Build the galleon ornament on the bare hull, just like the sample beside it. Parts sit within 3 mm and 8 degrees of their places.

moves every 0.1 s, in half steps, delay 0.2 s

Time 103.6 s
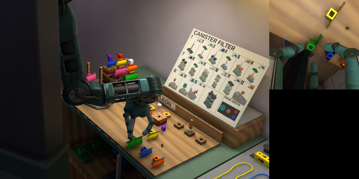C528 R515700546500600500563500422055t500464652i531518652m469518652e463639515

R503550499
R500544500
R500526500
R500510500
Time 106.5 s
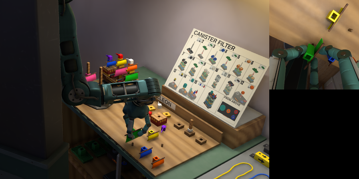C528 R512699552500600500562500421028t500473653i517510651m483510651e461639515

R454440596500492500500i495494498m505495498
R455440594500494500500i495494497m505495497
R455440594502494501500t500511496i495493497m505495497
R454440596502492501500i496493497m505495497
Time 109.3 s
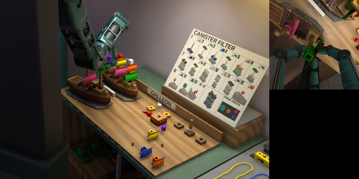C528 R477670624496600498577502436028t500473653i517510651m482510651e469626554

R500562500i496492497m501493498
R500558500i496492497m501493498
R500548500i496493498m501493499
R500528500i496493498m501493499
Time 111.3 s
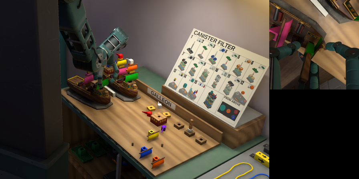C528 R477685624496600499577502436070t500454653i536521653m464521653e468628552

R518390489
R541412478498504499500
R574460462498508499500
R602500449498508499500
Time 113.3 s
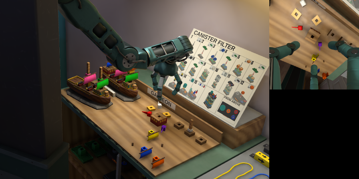C528 R543679591500600500564500423075t500454653i540523653m460523652e499619542

R499524502e500524500
R497540501e500538500
R499552502e500542500
R500552500e502544501
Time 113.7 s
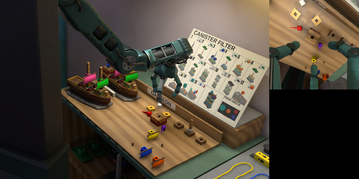C528 R543683591500600500564500423075t500454653i540523653m460523652e499623542

R500548500e502544501
R500542500e500544500
R500542500e500544500
R500542500e500544500
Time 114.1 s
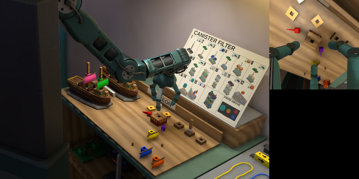C528 R543692591500600500564500423075t500454653i540523653m460523652e499630542

R500538500e500544500
R500526500e500540500
hold
hold
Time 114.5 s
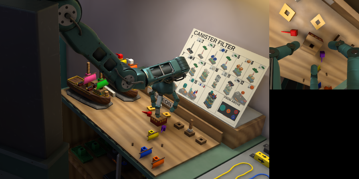C528 R543701591500600500564500423075t500454653i540523653m460523652e499639542

hold
hold
hold
R498520499
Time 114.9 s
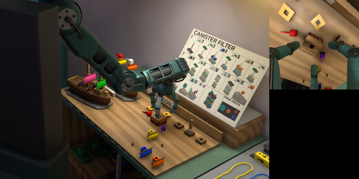C528 R543701591500600500564500423075t500454653i540523653m460523652e499642542

R497542501
R497552501
R499544502
R500528500
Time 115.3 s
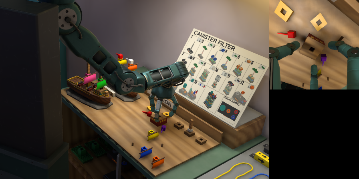C528 R542707591500600500564500423075t500454653i540523653m460523652e499642542

hold
hold
hold
Rt500505500i495497500m504498500
hold
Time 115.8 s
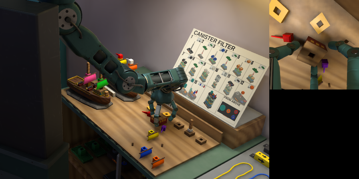C528 R543711591500600500564500423075t500454653i540523653m460523652e499641542

Rt500505500m504498500
Rt500505500i495497500m504498500
Rt500506500i495497500m504498500
Rt500506500i495497500m504498500
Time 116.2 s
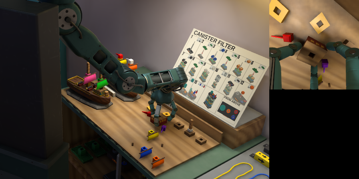C528 R543711591500600500564500423066t500459653i535520653m464521652e499641542

Rt500501499i498499499m501499500
Rt500504499i494497498m506497499
Rt500507497i490494496m511494497
Rt500510497i488493496m513493496
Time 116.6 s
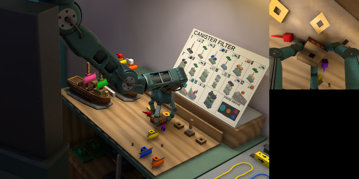C528 R543711591500600500564500423061t500462653i533519653m465520653e499641542

R500488500
R500466500t500508498
R484442509
R459428526500498500500
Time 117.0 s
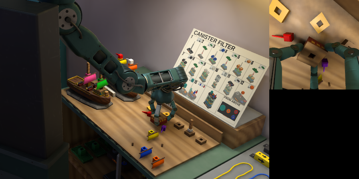C528 R543710591500600500564500423059t500463652i532518652m466520652e499641542

R433424540500496500500
R420424548500496500500
R414428553499496502500
R416428553499496502500
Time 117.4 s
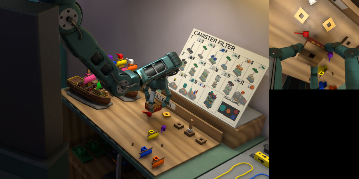C528 R533695597500600500565500424059t500463652i532518652m466520652e494644543

R416428553500496500500
R416428553500496500500
R414428553499496502500
R416426553499496502500
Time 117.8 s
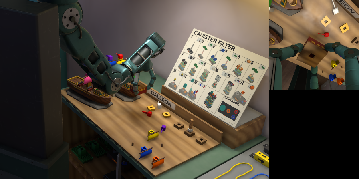C528 R516681608501600500567500426059t500463652i532518652m466520652e486646548

R414428553500494500500
R416428553
R411436554502496501500i488495497
R408450557501496503500i488495497
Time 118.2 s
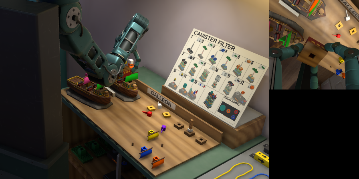C528 R498666618501600500570499428059t500463652i532518652m466520652e481643557

R402470561499494502500i488495497
R397488564500494500500i488495497
R395500563500494500500i488495497
R395506565i488495497
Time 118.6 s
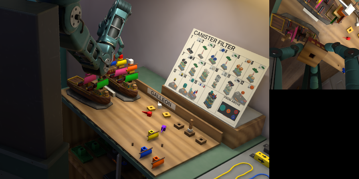C528 R479657630500600499572500431059t500463652i532518652m466520652e474638567

R402518561502496501500i488495497
R411538554502494501500i488495497
R427566545i488495497
R446592534i488495497
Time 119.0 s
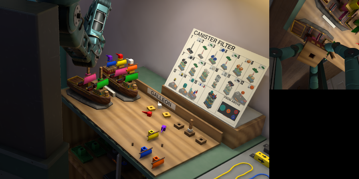C528 R458660643500600499574499433059t500463652i532518652m466520652e463634574

R459608526502498501500i488495497
R464610524i488495497
R473594518502498501500i488495497
R487574508i488496497m512493496
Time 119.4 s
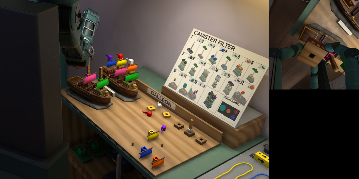C528 R447678650500600499576499434059t500463652i532518652m466520652e457634575

R499546502i488496497
R503522499i488496497
Ri488496497
Ri488496497
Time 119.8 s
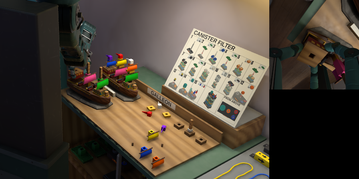C528 R444692652500600499576500435059t500463652i532518652m466520652e455634575

R501500498i488496497
R500506500502498501500i488496497
R500516500502496501500i488496497
R500520500i488496497
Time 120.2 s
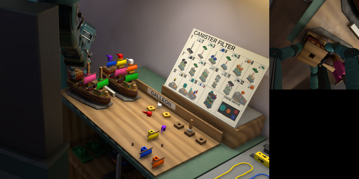C528 R444692652500600500576500435059t500463652i532518652m466520652e455635575

R500518500500498500500i488496497
R499514502i488496497
R499512502i488496497
R500510500i488496497
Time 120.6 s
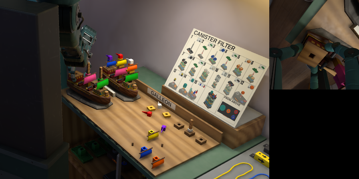C528 R444696652500600500577501437059t500463652i532518652m466520652e455635575

Ri488496497
Ri488496497m512494497
Ri488496497
Ri488496497
Rt500504500i494498499m506497499
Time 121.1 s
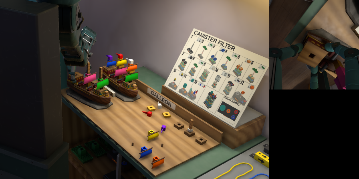C528 R444697652500600501577501437060t500462653i533519652m465520652e455634575

Rt500500501i499500500m501500500
Rt500499500i501500500m499500500
Rt500498499i501501500m499501500
Rt500498499i502501500m498501500
R500502500t500497500i502501500m498501500
Rt500495500i506504500m495503500
Ri505503500m497502500
Rt500496500
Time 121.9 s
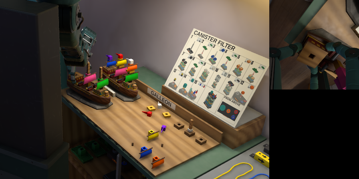C528 R444698652500600500577501437065t500459652i535520652m463521652e455634575

hold
R500488500
R500466500
R507438498
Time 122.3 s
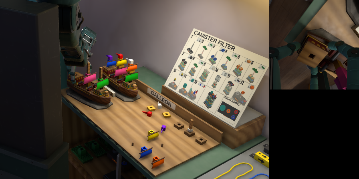C528 R444697652500600500577501437074t500455652i539522652m461523652e455634575

R519414494500504500500
R536398487500510500500
R551394482500516500500
R563400477498520499500
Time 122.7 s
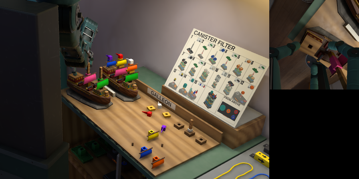C528 R446684651500600501576501435074t500455652i539522652m461523652e456635574

R575412473497522501500
R590436468497526501500
R604464462498530499500
R612482458498534499500
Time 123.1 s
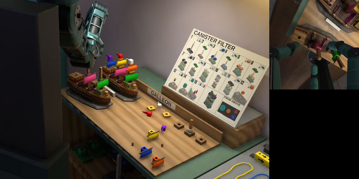C528 R460664646499600501566501425074t500455652i539522652m461523652e461635574

R616488458500534500500
R616490458500534500500
R616490458498534499500
R614490457498534499500
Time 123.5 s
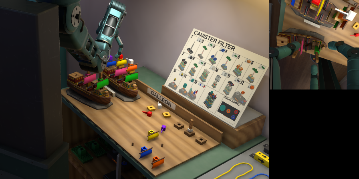C528 R486660637499600501544501410074t500455652i539522652m461523652e474637568

R614492457499534497500
R605514460501532498500
R590552468501526498500
R573586472498522499500
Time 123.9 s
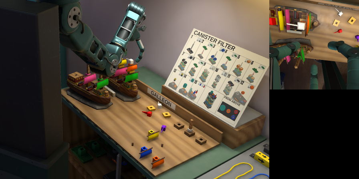C528 R506658629500600501524501403074t500455652i539522652m461523652e482637565

R563600477498518499500
R560606479501518498500
R560606479501518498500
R559604476501518498500
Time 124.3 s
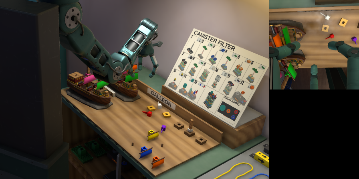C528 R521676624499600500509500400074t500455652i539522652m461523652e486640558

R558598478501516498500
R544588483501512498500
R523568493
R505546498501502498500
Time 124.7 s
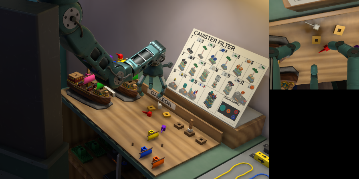C528 R534696619500600500497500400074t500455652i539522652m461523652e488642553

R498520499
hold
hold
hold
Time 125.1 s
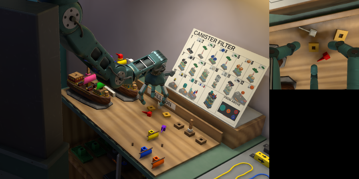C528 R535704618500600500495500400074t500455652i539522652m461523652e489642552

R501520503501502503500t500505500i495497500m504497500
R501540504t500511500i490494500m509495500
R499548502t500511500i490494500m510494500
R499542502t500501500i497498499m503499500
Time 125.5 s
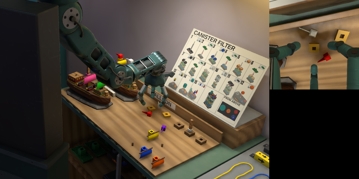C528 R535707619499600500494500400070t500457652i537521653m462522652e489642553

R500526500t500505499i493496498m507496499
Rt500503500i498499500m503499500
Rt500503500i497498500
R500500500i501500501m500500501
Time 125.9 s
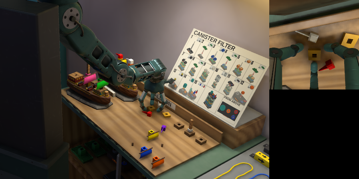C528 R535714619499600500494500400052t500465652i529517651m470517652e491640554

Rt500501500i499499500m502499500
Rt500505499i494497498m506496498
Rt500506499i493496498m508496498
Rt500508498i491495497m509495497
Rt500507499i492495498m508495498
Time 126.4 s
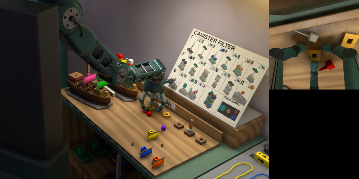C528 R535714619499600501494501400046t500468652i526515652m473515652e491640554

Rt500497501i501501502m496502502
Rt500499501i502501501m499501501
Rt500503499i497498499m503498499
R500496500t500508498i492495497m510494497
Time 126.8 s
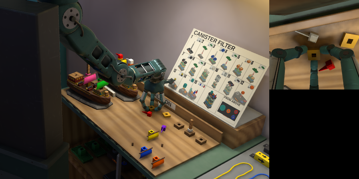C528 R535714619499600501494501400033t500473651i521512651m479512651e491640554

R500476500m509495497
R496450501t500507498i492495497
R475424504500494500500
R449406508500490500500
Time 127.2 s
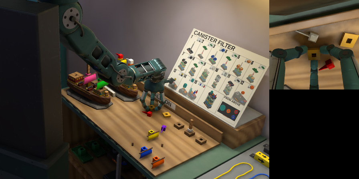C528 R535712619499600501494501400032t500474651i520512651m480511651e491641554

R432398508498488499500
R423396509498486499500
R422398511500484500500
R420400512499484502500
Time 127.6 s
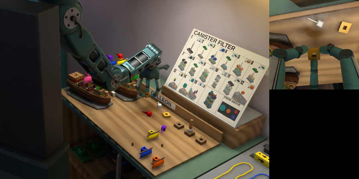C528 R527695620500600501500501400031t500474651i520512651m480511651e485645551

R413406512499484502500
R402416513497482501500
R391432515497480501500
R384442517499478502500
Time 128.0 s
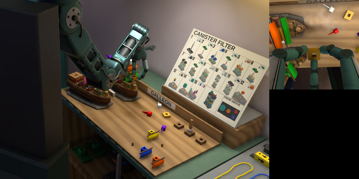C528 R508672622500600501512501401031t500474651i520512651m480511651e478646555

R382454516499476502500
R389466514499478502500
R420492512499484502500
R453516507499492502500
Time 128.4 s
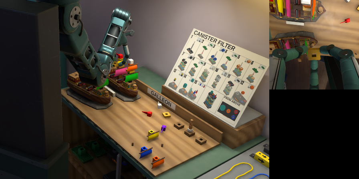C528 R487662625500600501526501403031t500474651i520512651m480511651e472645559

R480520502
R496510501500498500500
hold
R500500500500500500500
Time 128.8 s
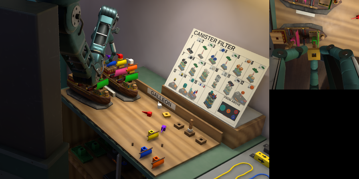C528 R475663627500600500533500405031t500474651i520512651m480511651e466646560

R500500500
R500502500
R499510497500506500500
R498520495500510500500
R498522495500510500500
